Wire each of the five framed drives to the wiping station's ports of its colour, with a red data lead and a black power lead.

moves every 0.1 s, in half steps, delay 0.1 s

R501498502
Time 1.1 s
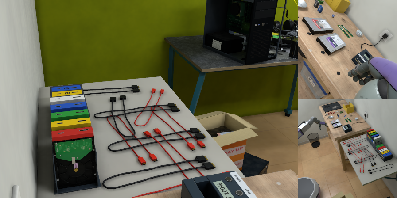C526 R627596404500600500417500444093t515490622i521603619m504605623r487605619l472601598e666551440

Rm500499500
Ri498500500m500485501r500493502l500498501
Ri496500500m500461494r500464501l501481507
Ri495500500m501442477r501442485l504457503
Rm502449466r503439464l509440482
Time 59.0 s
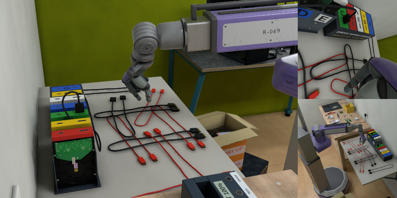C526 R499621491541590511428525565011t515526622i515568623m506537587r491531579l482532571e526566471

R603548498534542478500
R603550498534540479500
R600554497533540480500
R594556498529536482500
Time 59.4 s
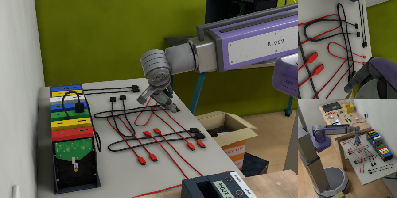C526 R522630490559579517455514588011t515526622i515568623m506537587r491531579l482532571e532579463

R579558498521528484500
R561556498515518489500
R539550497506510495500
R522544499
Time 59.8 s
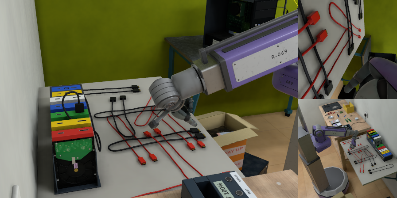C526 R539641490569570517474503596011t515526622i515568623m506537587r491531579l482532571e537594461

R509526500499502498500
hold
R500500500
hold
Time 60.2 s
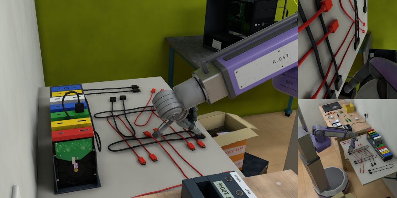C526 R542647490571569516476502597011t515526622i515568623m506537587r491531579l482532571e538599460

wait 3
R498500501
hold
hold
R501500502
hold
hold
R509514505498500501500
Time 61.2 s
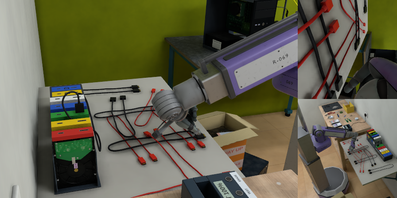C526 R541647490571569516476502597011t515526622i515568623m506537587r491531579l482532571e538599461

R517526508496500502500
R516530506
R507522501
R502516499
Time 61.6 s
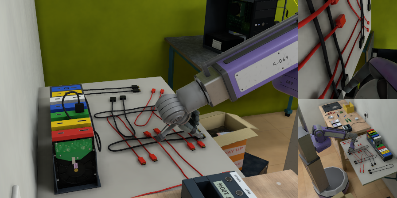C526 R544652490570570515476503597011t515526622i515568622m506537587r491531579l482532571e540602462

R500512500
R501508502
R501506502
Rt500502499i500502500
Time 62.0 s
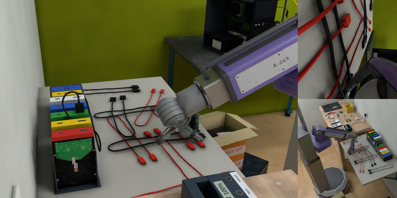C526 R544654490570570515476503597011t515526622i515568622m506537587r491531579l482532571e540604462

Rt501510497i501495499m500499497r500499497l501500498
Rt502517495i502487498m500498496r500499496l502499496
R500504500t503522492i504478495m500498496r500499496
Rt503520492i504477493m500498496r500499496l502499496
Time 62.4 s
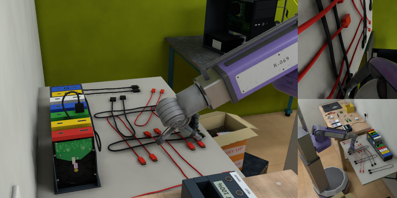C526 R544654491570570515476503597004t515533620i515567623m507535584r491531576l482531568e540604462

Rt502516494i503481495m500498496r500499496l502499496
Rt501512497i502485497m500498496r500499496l501499496
Rt501511497m500499496r500499496l501499496
Ri502486497m500499496r500499496
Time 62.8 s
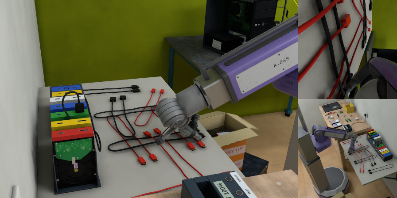C526 R544654491570570515476503597002t515533620i515567623m507533580r492530573l484530563e540604461

Rm500499496r500499496l501500498
R500502500m500499496r500499496l500501498
R501496502m500499496r500499496
R501486502t501511496m500499496r500500496l500501499
R501476502t501509497i502489498m500500497l500501499
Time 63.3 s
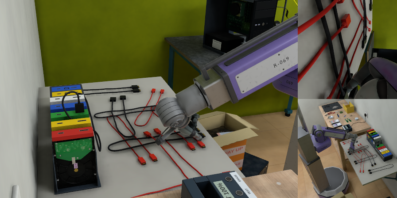C526 R544654491570570515476503597002t515533621i515567623m507532574r492528568l483530559e540604462

R500466500t500504499i501494499m500500497r500500497l500501499
R500456500t501503499i501496499m500501499r500501498l501500500
R500460500m500501501l501500502
R501478502t500504499
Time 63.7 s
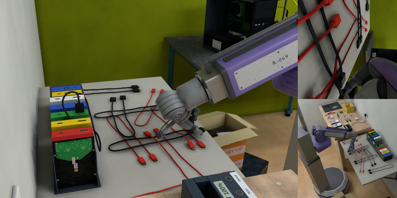C526 R544649491570570515476503597003t515532621i516567623m507532571r492528565l483531557e540598462

Rt500505498i501494499m500500502
Rt500507498i501493499m500500501
Rt500509498i501491499m500500499r499500498l500500501
Rt500510497i501489498m500500498r500500497l501500500
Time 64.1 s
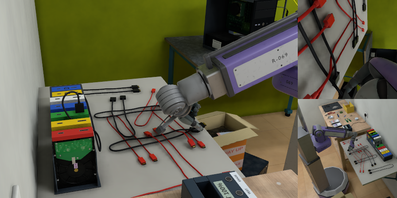C526 R544645491570570515476504597003t515532621i516567622m507533573r492529566l483531558e540596462

Rt501511496i501487497m500500498
Rt501512496i501486497m500500498r500500497
hold
hold
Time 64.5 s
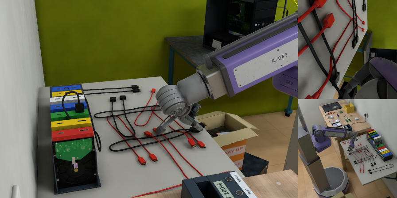C526 R544645491570570515476503597002t515532621i515566622m507533571r492529565l484531557e540596462

R486472502498498501500
R469446504496496502500t501515494i502485496
R443426509489490505500i503484496
R426426513481482511500t502517494i503483496
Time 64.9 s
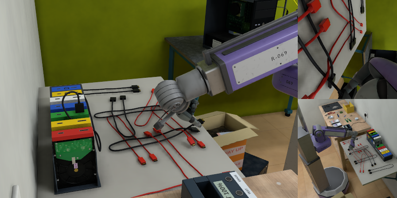C526 R541640491570570515475504597002t515532621i515566623m507533570r492529565l484531557e539592462

R411428518473474517500
R405432518467468520500
R399440521464464521500
R396444523460462523500
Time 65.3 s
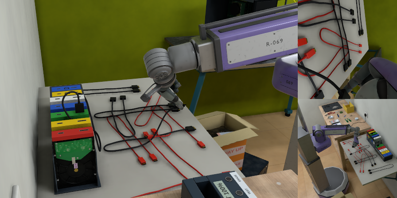C526 R524626494560579512459517590002t515533621i516566623m507533570r492529565l484531557e532575468

R394450523459462526500
R390456525457460527500
R389464523455458528500
R386468525454456528500
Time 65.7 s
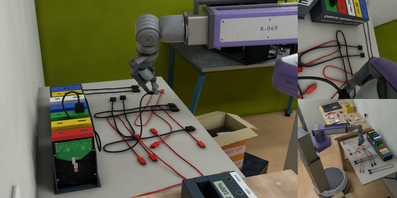C526 R503617498546589503435531569002t515533621i516566623m507533570r492529565l484531557e526561480

R387472527452456529500
R386478529450456530500
R388486530450456530500
R390492530451456532500
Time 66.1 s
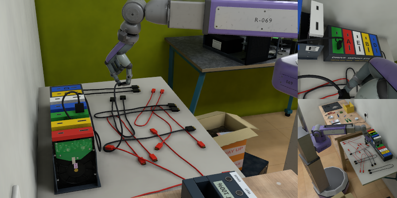C526 R481612503531594485413534536002t515533621i516566623m507533570r492529565l484531557e516555500

R394502528451456532500
R396512529450456530500
R403526528450456530500
R409540527450458530500
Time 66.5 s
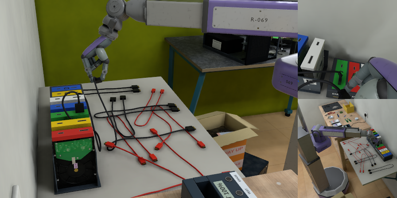C526 R459611507521590463402522498002t515533621i516566623m507533570r492529565l484531557e500560523

R429554522460466523500
R447564518470476516500
R471562509483488510500
R488552503
